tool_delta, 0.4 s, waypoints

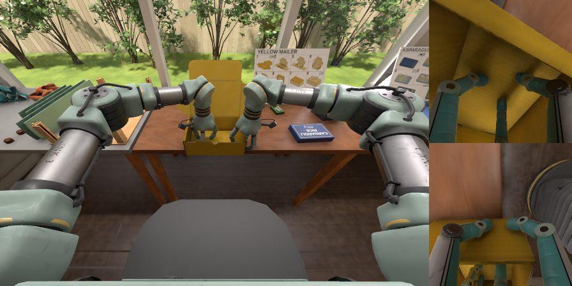R 120 445 420, -7 100 0, -52 -3 -85, 31, tips 0 -23 145, 20 9 144, -22 13 144. L -46 463 463, 0 100 2, -84 -1 54, 48, tips 0 35 146, 25 -15 144, -29 -14 145. Base. Head 0 46. Camera 1224, 0 72 69, 100 0 0

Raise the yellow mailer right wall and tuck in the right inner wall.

R501500498500500500469t500524487i476491487m527482482 L503499515501502501510t500502500i507497502m496495502 B500500500
